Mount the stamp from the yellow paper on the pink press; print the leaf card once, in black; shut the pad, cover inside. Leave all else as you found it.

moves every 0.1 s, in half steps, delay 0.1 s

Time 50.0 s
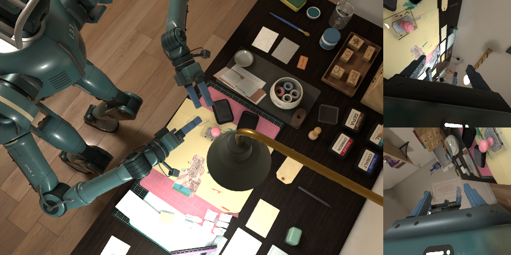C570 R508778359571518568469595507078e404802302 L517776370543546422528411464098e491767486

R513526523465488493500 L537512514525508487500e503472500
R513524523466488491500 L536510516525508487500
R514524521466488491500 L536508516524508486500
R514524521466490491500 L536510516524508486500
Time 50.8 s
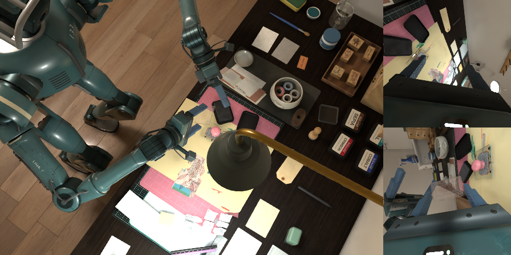C570 R514788369563544563484588455078e415794305 L533780377545562436505427432098e492758484

R515524520466490491500 L538510517524508486500
R514522518466490491500 L539508515525508487500
R514522518465488493500 L539508515525508487500
R515522520465488493500 L536508516523508487500
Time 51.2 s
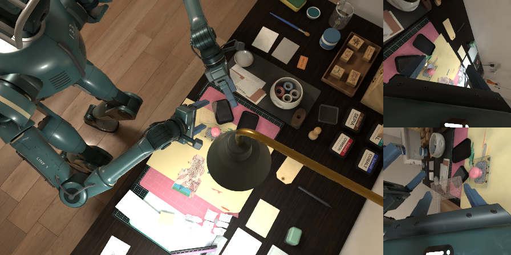C570 R517794373562556555494574433078e421790307 L541782380547569445494440420098e492756481

R515524520466488491500 L538510517523508487500
R514524518466490491500 L538508517524508486500
R514522518466490491500 L539508515524508486500
R514522518466488491500 L539508515524508486500e502486484
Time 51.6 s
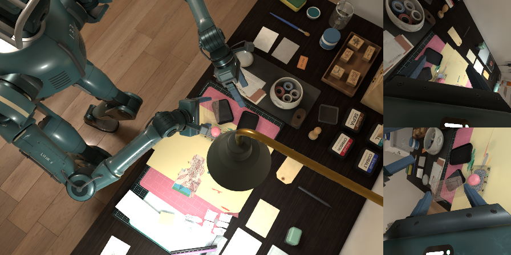C570 R520799377561565545505554416078e427786311 L549784383551573454483456412098e493754477

R515522520465488493500 L539508515525508487500e502484481
R516520518465490493500 L538506517524508486500
R516520518466488491500 L538508517524508486500
R514520518466488491500 L538508517523508487500
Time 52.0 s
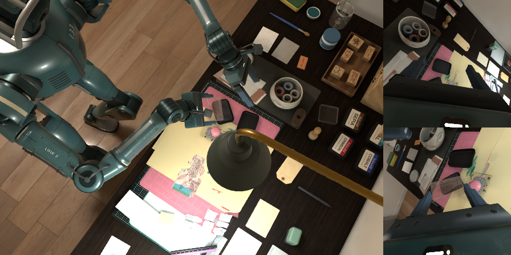C570 R523804381562571533514530406078e432782317 L557786387556575464473475407098e494752474

R515520517466488491500 L536504513523508487500
R519526518471490492500 L533504513521508489500
R526536515478494496500 L529504512517506491500
R523534513487496497500 L519504508512504491500
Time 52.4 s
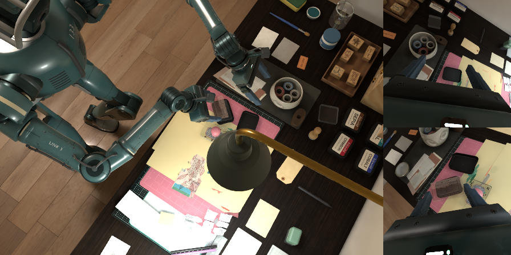C570 R527808385564574520524506403078e437779323 L565787390561575473466494406098e494751470

L509502505
R503504500
hold
R500500500
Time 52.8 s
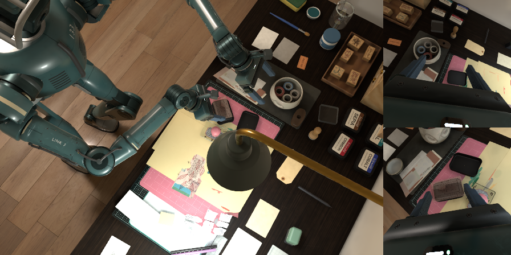C570 R530813387565574517526500403078e438779327 L567788391563574476464500407098e494751469

hold
hold
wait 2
R509508502503500510500
R516514502506498518500
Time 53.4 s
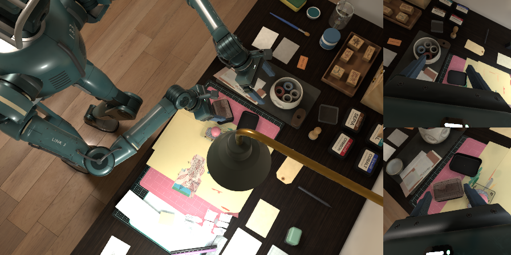C570 R530813387565574517526500403078e438779327 L567788391563574476464500407098e494751469

R518516504505498519500
R513516503503498515500
R506520502504500508500
R503522500
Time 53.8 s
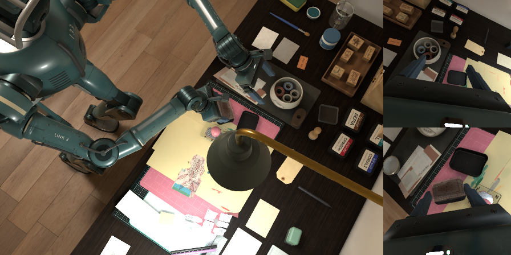C570 R533817387554581521527507404078e441778333 L567788391563574476464500407098e494751469

R496514502500500500500
R492504504
R492500504
R495500503
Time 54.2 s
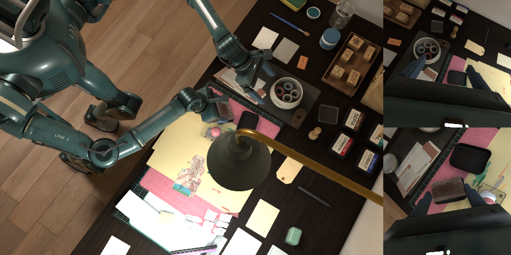C570 R533819388554581521526508404078e441779333 L567788391563574476464500407098e494751469

R493502505500500497500
R495502503499500494500
R496502502498500493500
R496502502498500493500
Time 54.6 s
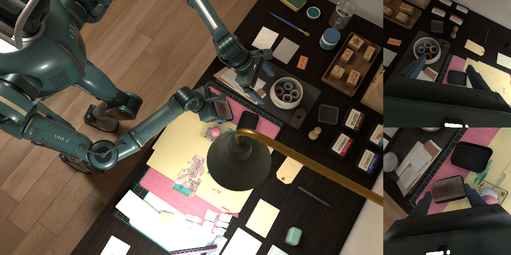C570 R531819388556580521526506404078e440780332 L567788391563574476464500407098e494751469

R496504502498500493500
R496504502498500493500
R497504500497500490500
R499504502497500490500
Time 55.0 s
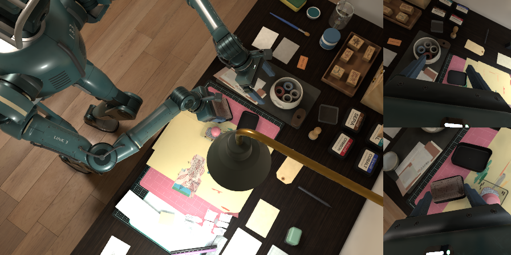C570 R531820389560578519527504404078e439781330 L567788391563574476464500407098e494751469

R499502502498500493500
R500500500498500493500
R500502500
hold
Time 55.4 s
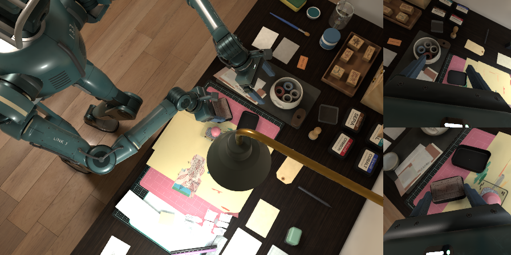C570 R530820389565574518527500404078e438783329 L567788391563574476464500407098e494751469

hold
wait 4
R500500500500500500505
hold
hold
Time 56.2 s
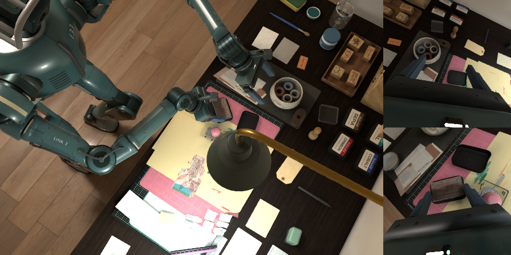C570 R530821389565574518527500404078e438783329 L567788391563574476464500407098e494751469

hold
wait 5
R500500500500500500512 L497508495500500500508
R498494499 L490514490
R500464497501498498500 L488518486
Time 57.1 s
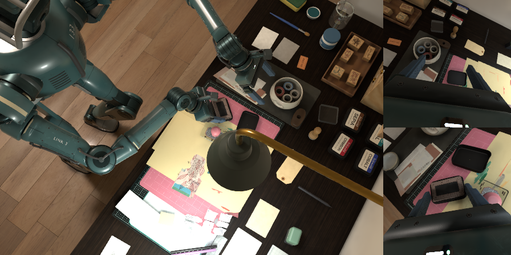C570 R530821389565574518527500404084e438783329 L567788391563574476464500407104e494751469

R497430495501496496500 L488518486
R490418484503488487500 L487518487
R481426472504482478500 L487520487
R478434467504478472500 L487522485
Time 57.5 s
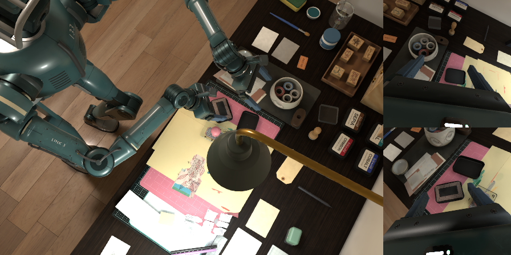C570 R529809388568571521531500405095e437779324 L565792388563574476464500407106e494752467

R475438470505476471500 L487522485
R473442469505476471500 L486522486
R475444467507476472500 L486524486
R475446467505476471500 L485524483
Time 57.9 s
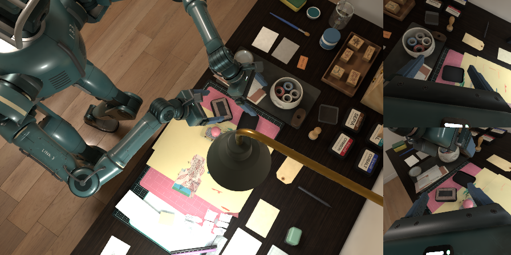C570 R524795381576554536546495411095e428779310 L562797385563574476464500407106e495754466

R473448469505476471500 L485524483
R471454469505476471500e450486450 L485524483
R471458469507476472500e452480455 L487522485
R471460469507476472500e452482460 L487524485
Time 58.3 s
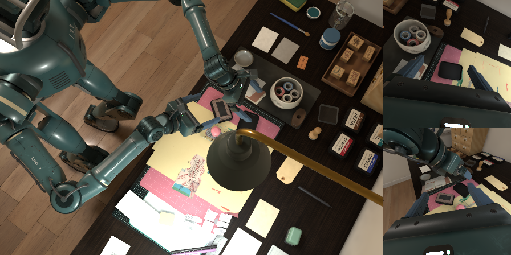C570 R518784374578536551559487420095e417778298 L558802382563574476464500407106e495756464

R472460468505478471500e458492469 L487524485
R472466468504478472500e461522482 L487522485
R472470468504478472500 L487522485
R471474469504476472500 L493520489
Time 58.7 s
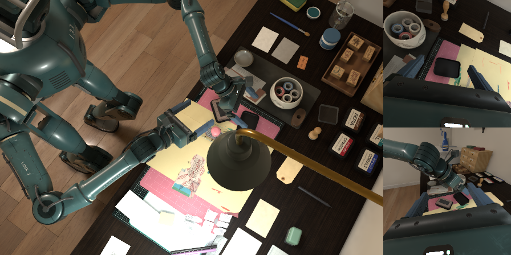C570 R511776367574518565568476430095e407777292 L555807378563574476464500407106e495759461

R468476470504476472500 L501518493
R468474470505476471500 L505516494
R468474470505476471500 L503518492
R471476472505478474500 L505518494
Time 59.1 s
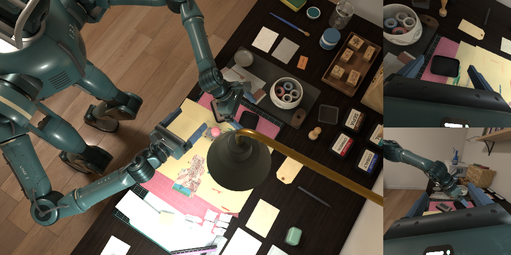C570 R505770360563501577573464441095e401792294 L555811376563574476464500407106e495761459

R476480476504482478500 L505516494
R486490489503490487500 L504508495
hold
R500498500 L500500500
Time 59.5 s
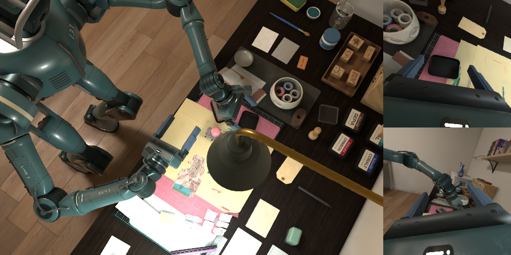C570 R500766355552489585573455449095e401798298 L556814375563574476464500407106e495762457

hold
hold
hold
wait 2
L512524497e499506489
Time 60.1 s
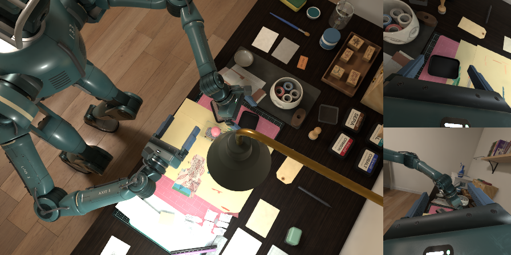C570 R500766355552489585573455449095e401798298 L556814375563574476464500407106e495762457

L522548494e499518476
L518556496
L508546499500498500500
L503526500
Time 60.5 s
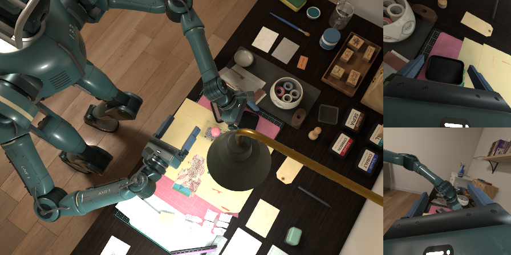C570 R500766355552489585573455449095e401798298 L559823374563574476464500407106e494765454

L500508500500500500500
L500500500
hold
L500500500500500500483
